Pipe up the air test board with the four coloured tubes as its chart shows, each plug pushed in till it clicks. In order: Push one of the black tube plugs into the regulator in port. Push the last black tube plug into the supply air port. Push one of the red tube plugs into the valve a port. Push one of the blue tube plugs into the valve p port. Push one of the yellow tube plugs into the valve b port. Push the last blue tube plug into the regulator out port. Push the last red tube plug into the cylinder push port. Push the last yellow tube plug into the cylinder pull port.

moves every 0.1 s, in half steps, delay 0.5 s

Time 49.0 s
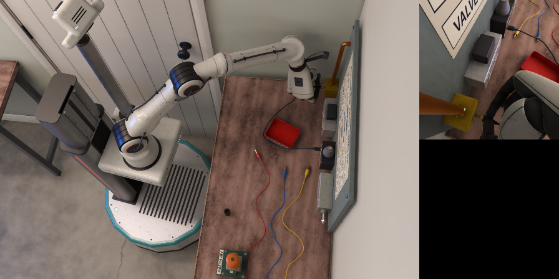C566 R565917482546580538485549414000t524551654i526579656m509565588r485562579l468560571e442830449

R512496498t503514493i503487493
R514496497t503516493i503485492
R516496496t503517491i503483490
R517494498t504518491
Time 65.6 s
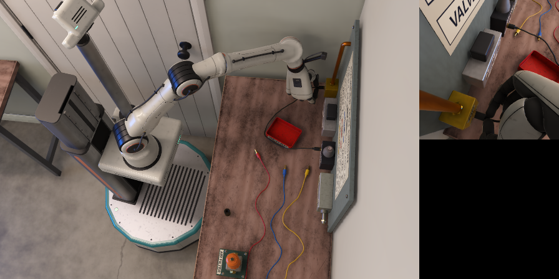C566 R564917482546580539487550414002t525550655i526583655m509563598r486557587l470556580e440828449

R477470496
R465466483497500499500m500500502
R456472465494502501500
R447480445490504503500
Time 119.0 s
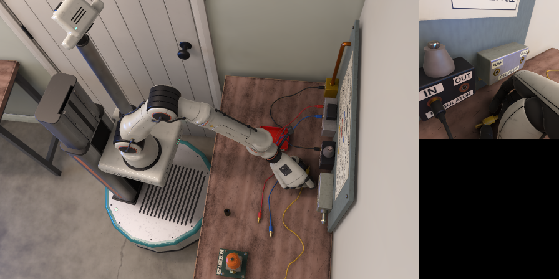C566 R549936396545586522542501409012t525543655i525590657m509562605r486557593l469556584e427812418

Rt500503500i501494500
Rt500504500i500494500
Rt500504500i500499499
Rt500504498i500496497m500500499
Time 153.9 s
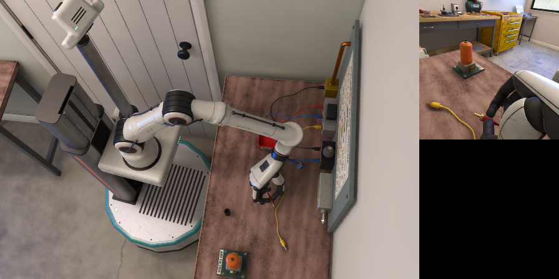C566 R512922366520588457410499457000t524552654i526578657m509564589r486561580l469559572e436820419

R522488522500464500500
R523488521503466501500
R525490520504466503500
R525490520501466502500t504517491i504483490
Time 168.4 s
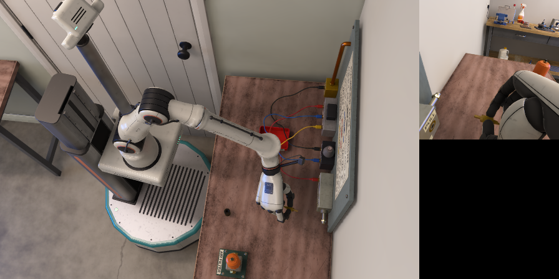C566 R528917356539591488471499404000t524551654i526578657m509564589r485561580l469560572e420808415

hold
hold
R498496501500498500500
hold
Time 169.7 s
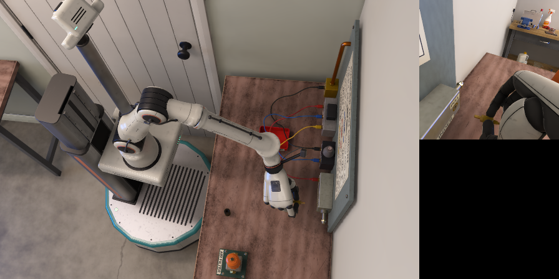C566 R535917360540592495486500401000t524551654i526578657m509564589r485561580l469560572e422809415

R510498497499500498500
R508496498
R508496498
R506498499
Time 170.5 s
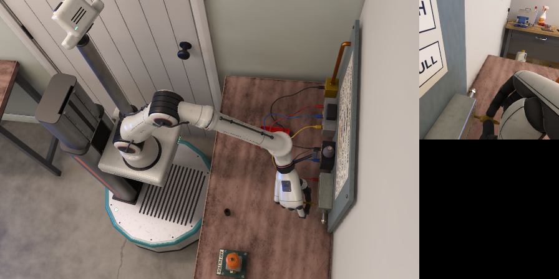C566 R546916358544589491480500402000t524551654i526578657m509564589r485561580l469560572e429814414

R506498499
R512498498
R515498498
R517498498
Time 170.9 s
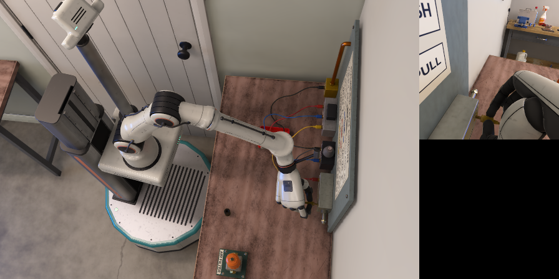C566 R547917358544589491480500402000t524551654i526578657m509564589r485561580l469560572e430815414

R517496498
R520496498
R520496498
R515494498
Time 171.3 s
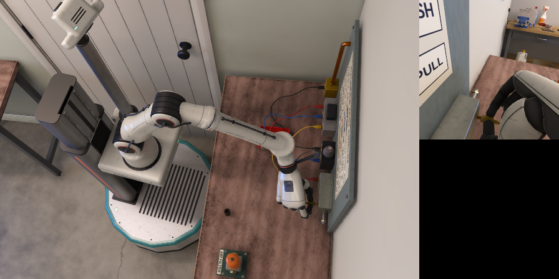C566 R548917358544589491480500402000t524551654i526578657m509564589r485561580l469560572e431816414

R515494498
hold
R509496500
R502496499
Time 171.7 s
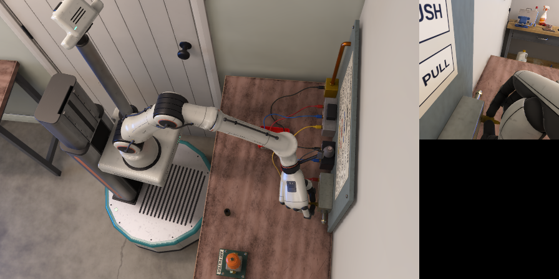C566 R550917358544590491479500402000t522552654i526579656m509564589r485561580l469560572e433817413

R499496498
R497498499
R497498499
hold
hold
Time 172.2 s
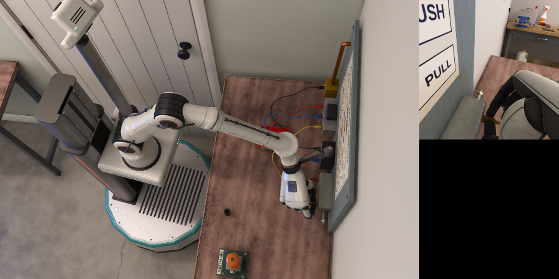C566 R550917358544589491480500402000t521552654i526579657m509564589r485561580l469560572e432817414

Rt502510496i502491495
Rt499500500i500499500
Rt500499500i500501500
Rt500498500i499502500
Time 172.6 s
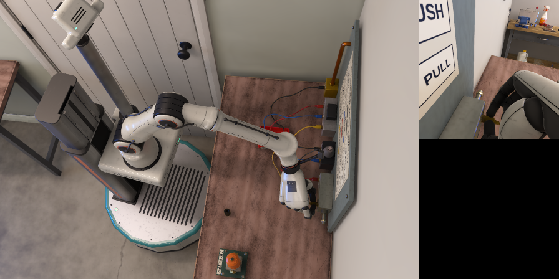C566 R550917358544589491480500402000t522552654i526578657m509564589r485561580l469560572e432817414

Rt501498500i500502500
Rt501497500i500503500
Rt502491502i499511500m500498506r500499502l501497503
Rt501486501i498515500m500499508r500497509l500498504
Rt500484503i498517500m500500508r500499507l501497508
Rt499488504i498513503m500500509r500499504l501499505
Rt499494502m500499507r500500503
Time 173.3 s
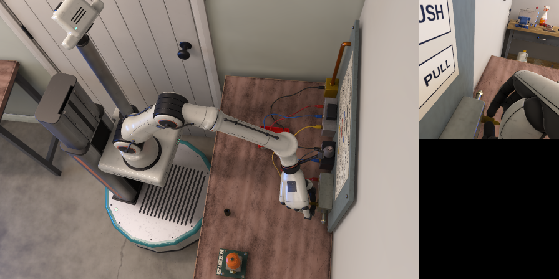C566 R550917358544589491480500402002t522549654i526581657m509564589r485561580l469560572e432817414

Ri499503502m500499506r500500503l501500502
R496490500r500500503l500500502
R489474501r500500503l500500502
R479460503500498500500r500500503l500500502
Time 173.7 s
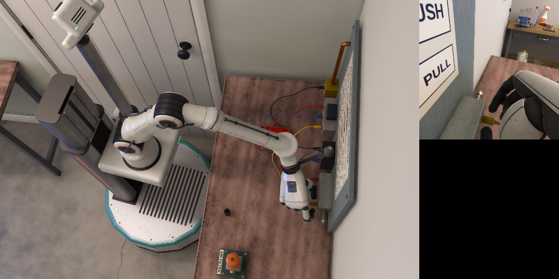C566 R550917358544589491480500402028t523532658i524600658m509563599r485559587l469556579e432817414

R468454504501492502500r500499502l501500502
R456454504501484502500r500499502
R442456507500476504500l501499501
R433456507500472504500l501499501
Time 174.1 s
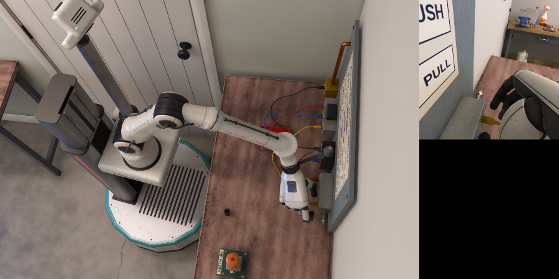C566 R550915358544589491480500402031t522530658i523603660m509562605r486559590l469556581e431815414

R430458506500470504500
R433464507500468504500
R436466508500470504500
R442470507500474504500
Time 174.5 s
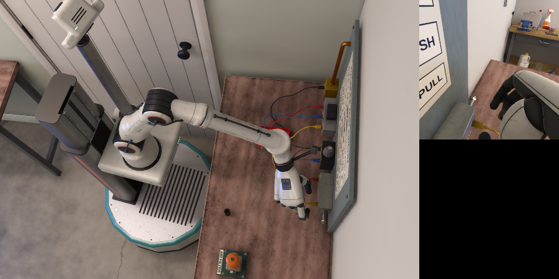C566 R542906359544590495489500401031t522530658i523603660m509562605r486558593l469556583e418807415

R450474505500478504500
R459480504500484504500
R468482504499490503500
R479488503501496502500
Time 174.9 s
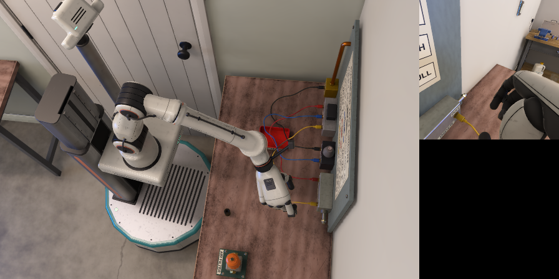C566 R526897362541591506515500401031t522530658i523603660m509562605r486557594l470555584e399800417

hold
hold
hold
R498498501
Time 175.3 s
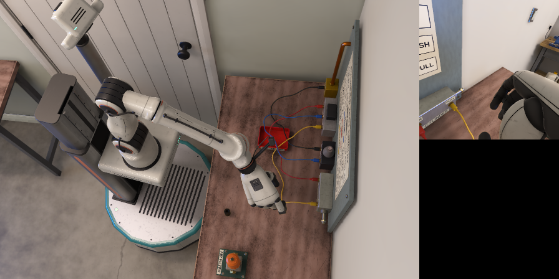C566 R517893363538592510527500404031t522530658i523603660m509562605r486557594l470555584e388798420

hold
hold
hold
hold
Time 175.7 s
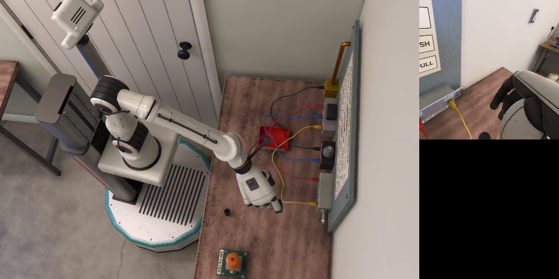C566 R515892363537592511528500404031t522530658i523603660m509562605r486557594l470555584e387798420

hold
hold
hold
hold
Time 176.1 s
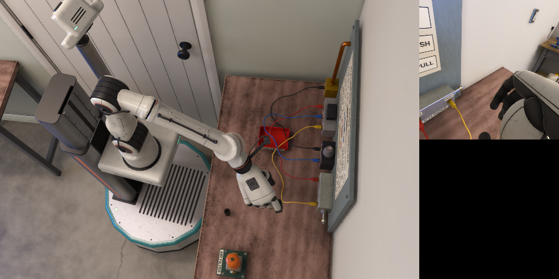C566 R515892363537592511528500404031t522530658i523603660m509562605r486557594l470555584e387798420

hold
hold
hold
hold
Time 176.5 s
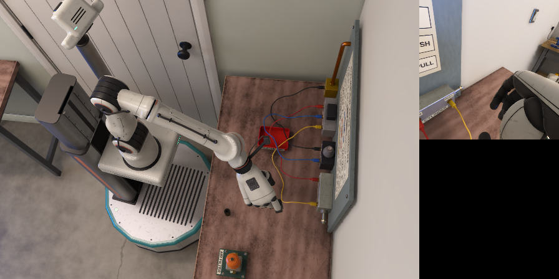C566 R515892363537592511528500404031t522530658i523603660m509562605r486557594l470555584e387798420

done
